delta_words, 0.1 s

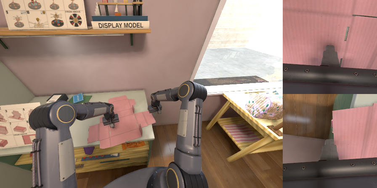R 112 696 530, 0 100 0, -94 0 -33, 0. L -227 693 415, 0 100 0, -95 0 -32, 0. Base. Head -18 40. Camera 708, 0 64 77, 100 0 0

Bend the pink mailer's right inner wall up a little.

R left 5 up 7 near 1 tipaway 0 L left 1 down 10 tipaway 0 open 1 B500500500
